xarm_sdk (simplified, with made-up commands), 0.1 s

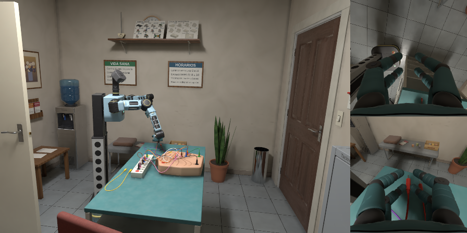R 441 -116 74, -7 90 -43, 100 8 1, 17, tips 18 -16 131, 19 16 131, -19 10 131, -19 -12 131. L 372 319 206, 0 10 -100, 100 -1 0, 24, tips 19 20 131, 19 -20 131, -19 -20 131, -19 21 132. Base. Camera 372 -2173 693, 11 98 -19, 99 -11 2
right.set_servo_cartesian([441.2, -115.5, 73.8, 179.3, -64.8, 95.5])
right.set_gripper_position(127)
right.move_thumb(18.2, -16.4, 131.2)
right.move_index(18.6, 16.4, 131.2)
right.move_middle(-18.6, 10.2, 130.7)
right.move_ring(-18.6, -12.0, 131.2)
left.set_servo_cartesian([372.3, 319.3, 206.1, 179.9, -5.6, 89.6])
left.set_gripper_position(180)
left.move_thumb(18.6, 20.0, 131.5)
left.move_index(18.6, -19.9, 131.2)
left.move_middle(-18.6, -20.3, 131.4)
left.move_ring(-18.6, 20.7, 131.6)
base.move(0.0, 0.0, 0.0)

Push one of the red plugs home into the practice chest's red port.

right.set_servo_cartesian([447.1, -139.6, 137.4, 179.2, -65.8, 92.7])
right.set_gripper_position(126)
right.move_thumb(18.1, -16.5, 131.1)
right.move_index(18.6, 16.6, 131.2)
right.move_middle(-18.6, -2.6, 124.8)
right.move_ring(-19.6, 2.6, 124.5)
left.set_servo_cartesian([372.2, 319.2, 206.2, 179.9, -5.6, 89.6])
left.move_index(18.6, -20.0, 131.2)
left.move_middle(-18.6, -20.2, 131.3)
left.move_ring(-18.6, 20.4, 131.5)
base.move(-0.1, -0.2, 0.0)
